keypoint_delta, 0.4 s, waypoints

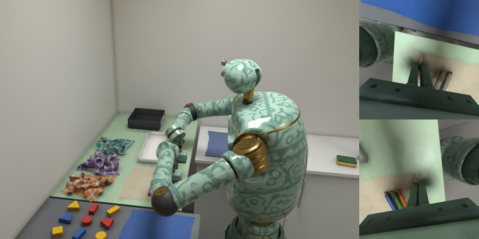R 0 844 1280, 0 100 0, 99 0 -14, 2. L -25 844 1112, 1 100 -2, -99 2 15, 7. Base. Camera 857, 1 40 91, 100 -3 0

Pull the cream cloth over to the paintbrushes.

R497494501505500500496500501 L499494500493501501502501500 B500500500
